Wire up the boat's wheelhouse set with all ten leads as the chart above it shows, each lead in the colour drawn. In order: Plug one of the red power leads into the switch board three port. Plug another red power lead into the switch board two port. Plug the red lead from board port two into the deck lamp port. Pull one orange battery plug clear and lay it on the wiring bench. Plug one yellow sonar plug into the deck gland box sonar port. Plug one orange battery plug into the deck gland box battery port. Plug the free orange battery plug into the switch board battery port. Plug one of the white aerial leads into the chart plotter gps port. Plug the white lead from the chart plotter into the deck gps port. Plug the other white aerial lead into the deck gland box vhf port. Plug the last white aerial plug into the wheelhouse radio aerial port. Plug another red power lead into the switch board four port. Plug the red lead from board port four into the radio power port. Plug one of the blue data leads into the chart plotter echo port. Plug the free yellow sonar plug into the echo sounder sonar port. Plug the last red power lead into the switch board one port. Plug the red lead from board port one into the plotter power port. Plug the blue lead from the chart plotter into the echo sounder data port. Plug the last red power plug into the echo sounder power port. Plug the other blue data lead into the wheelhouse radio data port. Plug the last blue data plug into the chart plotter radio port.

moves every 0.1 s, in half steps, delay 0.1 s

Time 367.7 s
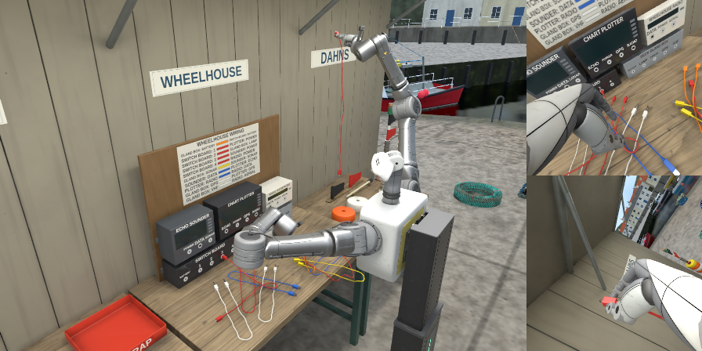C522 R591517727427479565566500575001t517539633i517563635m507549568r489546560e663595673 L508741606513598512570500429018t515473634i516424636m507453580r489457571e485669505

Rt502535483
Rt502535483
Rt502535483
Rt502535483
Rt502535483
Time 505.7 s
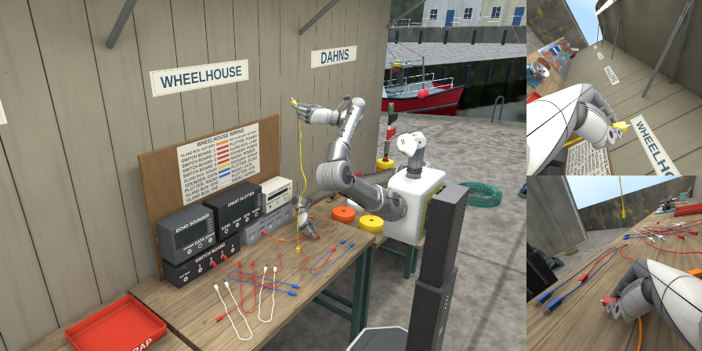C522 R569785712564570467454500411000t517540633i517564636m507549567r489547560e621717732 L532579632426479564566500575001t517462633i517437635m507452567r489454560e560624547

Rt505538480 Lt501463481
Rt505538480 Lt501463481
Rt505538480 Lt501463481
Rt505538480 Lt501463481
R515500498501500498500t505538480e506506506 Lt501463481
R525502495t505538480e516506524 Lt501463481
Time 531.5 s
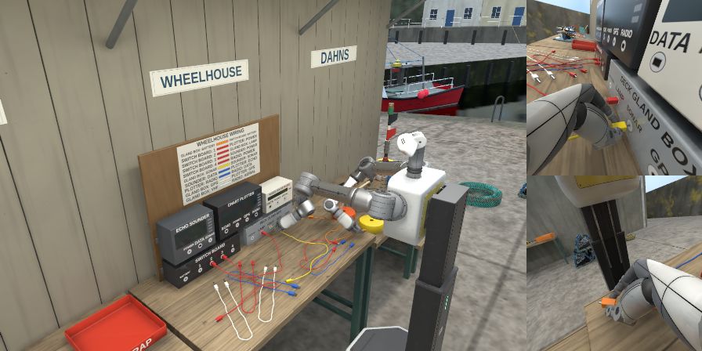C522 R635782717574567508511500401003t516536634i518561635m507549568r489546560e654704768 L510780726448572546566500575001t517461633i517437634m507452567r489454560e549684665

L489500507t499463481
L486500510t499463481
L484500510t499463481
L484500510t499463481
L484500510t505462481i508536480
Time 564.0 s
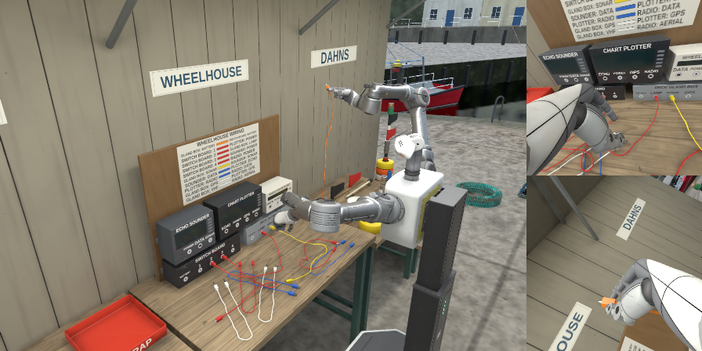C522 R581579721404479519520500598002t516537634i517562635m507549567r489546560e695596728 L518728636512591540596500472016t515472634i516426636m506453580r489457571e548653527

Rt502525490i505474487m500500499r500501499 B499541501
Rt501517494i503481492 B500545501
Rt501516495i503483493 B500549501
Rt501517494 B499553501
R501500498t501517494m500500501 B499556501
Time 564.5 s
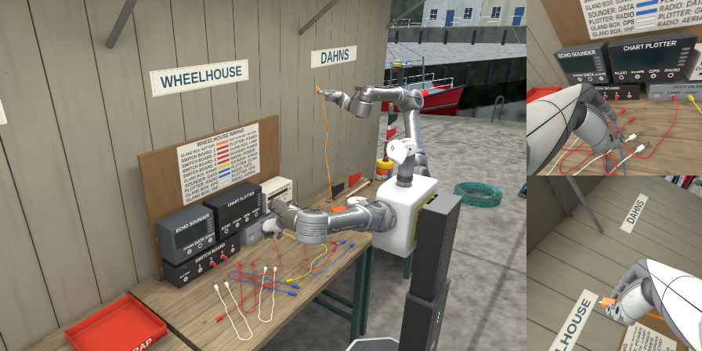C522 R564579701404479519519500598003t516536634i517561635m507549567r489547559e676596707 L502728616512591540596500472016t515472634i516426636m506453580r489457571e530653505

Rt501518494r500499501 B500559501
Rt501517494 B500561501
Rt501517494 B499564501
Rt501517494 B499566501
Rt501517494 B500568501
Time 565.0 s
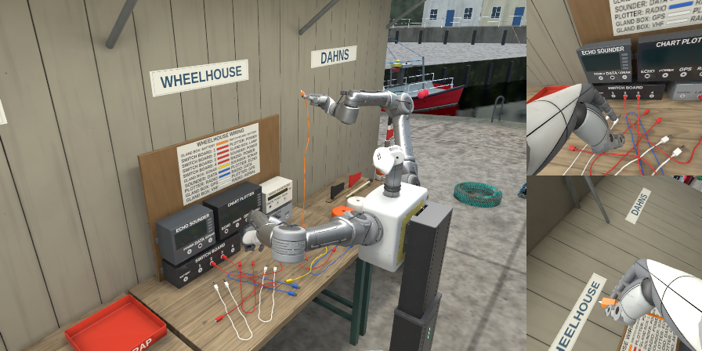C522 R542579677404479519519500598003t516536634i517561635m507549567r489546560e654596682 L481728591512591540596499473016t515472634i516426636m506453580r489457571e509653480

Rt501518494 B500569501
Rt501518494 B499569501
Rt501518494 B499569502
Rt501518494 B499569502
Rt501518494 B499568501
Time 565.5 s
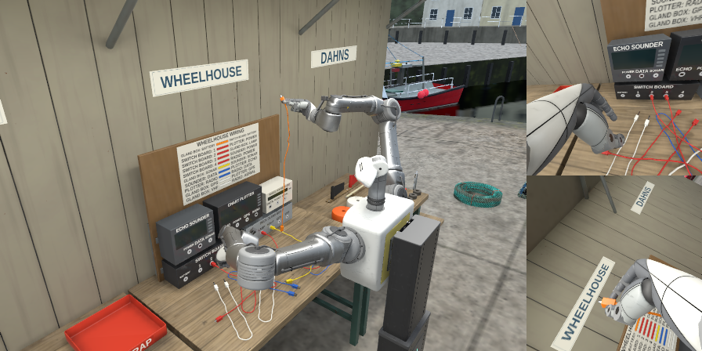C522 R517579648404479518519500598003t516536634i517561635m507549567r489546560e629596655 L456729563512591541596499473016t515472634i516426636m506453580r489457571e485653452

Rt501518494 B499568501
Rt501518494 B500567501
Rt501518494 B500565501
Rt501518494 B499562501
Rt501518494 B499559501
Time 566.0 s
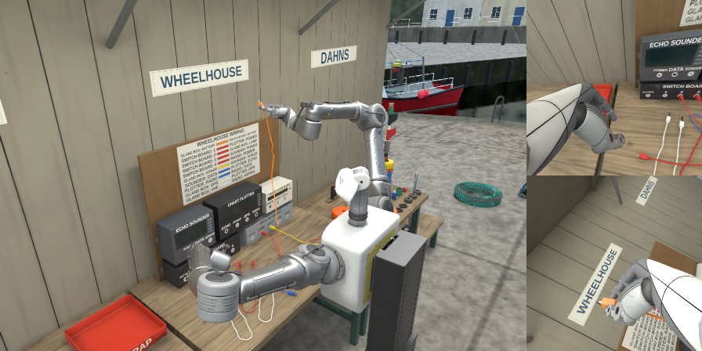C522 R494579621404479518518500598003t516536634i517561635m507549567r489546560e606596628 L433729535512591541596499473016t515472634i516426636m506453580r489457571e463653425

Rt501518494 B499556501
Rt501518494 B500554501
Rt500518494 B500550501
Rt500518494 B500546501
Rt500518494 B499542501
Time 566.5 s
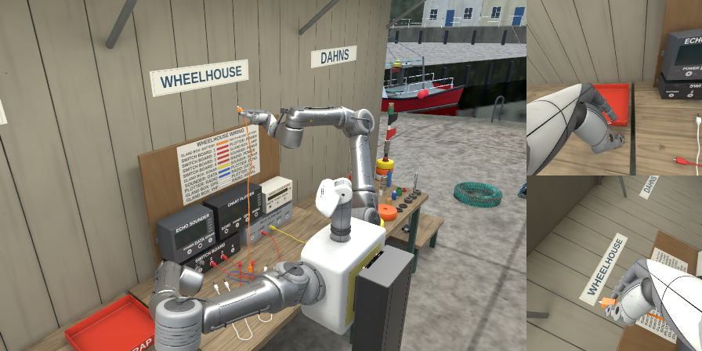C522 R475579599404479518518500598003t516536634i517561635m507549567r489546560e588596608 L415728513512591541596499474016t515472634i516426636m506453580r489457571e445653404

Rt500518494 L506496502 B499538501
Rt500518494 B500533501
Rt500518494 B500528500
Rt500518494 B500523500
Rt500518494 B500518500
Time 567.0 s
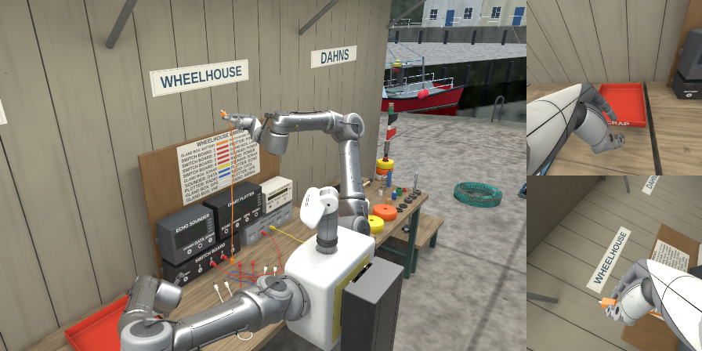C522 R463579585404479517518500598003t516536634i517561635m507549567r489546560e577596595 L403728499512591541597499474016t515472634i516426636m506453580r489457571e435653391

Rt500518494 B500512501
Rt500518494 B500507500
Rt500518494
Rt500518494
Rt500518494
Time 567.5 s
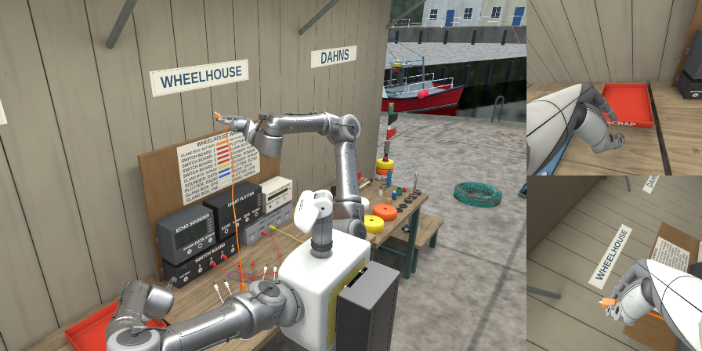C522 R460579582404479517518500598003t516536634i517561635m507549567r489546560e575596592 L400728496512591541597499474016t515472634i516426636m506453580r489457571e432653388

Rt500518494
Rt500518494
Rt500518494
Rt500518494
Rt500518494
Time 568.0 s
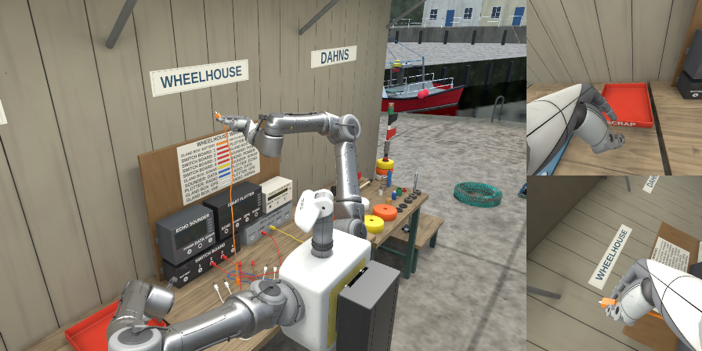C522 R460579582404479517518500598003t516536634i517561635m507549567r489546560e574596592 L400728495512591541597499474016t515472634i516426636m506453580r489457571e433653388

Rt500518494
Rt500518494
Rt500518494
R502498499t500518494
R494498492500494500500t500518494
